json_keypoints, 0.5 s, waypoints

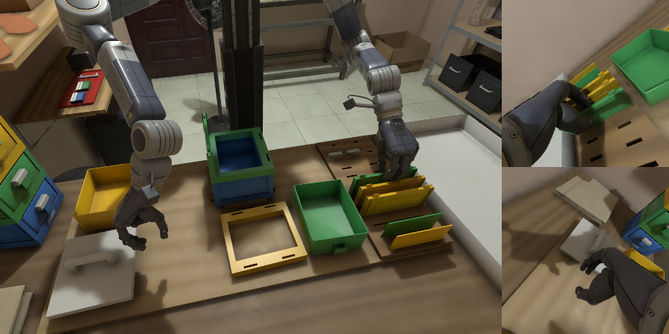R 630 -326 105, 15 22 -97, 9 -98 -20, 34, tips 15 22 124, 24 71 126, 6 71 126, -10 40 66, -21 39 59. L 550 270 98, 17 0 -98, -98 -1 -17, 16, tips 15 -31 124, 24 -62 125, 6 -62 125, -10 -40 66, -21 -39 59. Base. Camera 980 -164 627, -70 12 -70, 19 98 -2
{"right": {"points": [611.9, -351.9, 220.7, 627.4, -299.8, 110.3, 631.9, -352.4, 99.3], "thumb": [14.8, 22.2, 124.0], "index": [24.1, 71.1, 125.7], "middle": [6.4, 71.2, 125.8], "ring": [-9.7, 40.0, 65.6], "little": [-21.4, 39.0, 59.4]}, "left": {"points": [529.1, 270.2, 216.3, 532.2, 270.2, 95.0, 567.4, 270.6, 101.1], "thumb": [14.9, -31.3, 124.1], "index": [23.7, -62.0, 125.0], "middle": [5.8, -62.2, 124.8], "ring": [-9.7, -40.0, 66.2], "little": [-20.9, -39.5, 59.4]}, "base": [0.0, 0.0, 0.000]}

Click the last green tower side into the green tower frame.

{"right": {"points": [611.9, -351.9, 220.7, 627.3, -299.6, 110.4, 632.0, -352.6, 99.3], "thumb": [14.7, 22.2, 123.9], "index": [24.1, 70.8, 125.7], "middle": [6.2, 70.9, 125.7], "little": [-21.7, 39.3, 58.9]}, "left": {"points": [531.1, 268.9, 216.0, 538.5, 269.0, 95.5, 565.1, 269.3, 100.1], "thumb": [14.9, -35.3, 124.1], "index": [23.7, -58.0, 125.0], "middle": [6.8, -58.2, 124.8], "little": [-20.6, -39.5, 59.5]}, "base": [0.0, 0.1, 0.000]}
